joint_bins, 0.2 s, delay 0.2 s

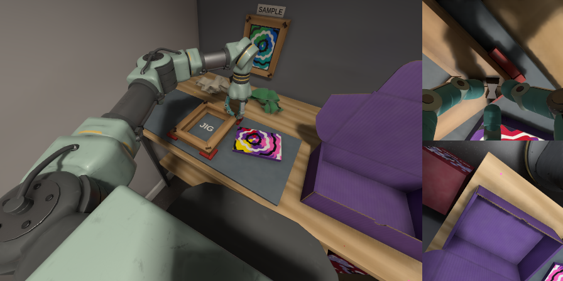R joints 4 127 13 113 -84 108 81, 319 -403 293, 0 0 -100, 0 100 0, 142, tips 0 -82 147, 71 41 147, -71 41 147. L joints 90 28 -89 70 -122 111 -12, 596 183 54, -5 -5 -100, 95 -31 -3, 20, tips 0 18 146, 16 -9 146, -15 -9 146. Torso joints 261. Base. Head 29 50. Camera 92 36 491, 56 31 -77, 48 -88 0

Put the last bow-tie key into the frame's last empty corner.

128 128 128 128 128 128 128 255 128 128 128 128 128 128 128 128 128 135 142 124 140 131 132 111 38 128 128 128 128 128 128 127 128 128 128 128 128 128 128 128
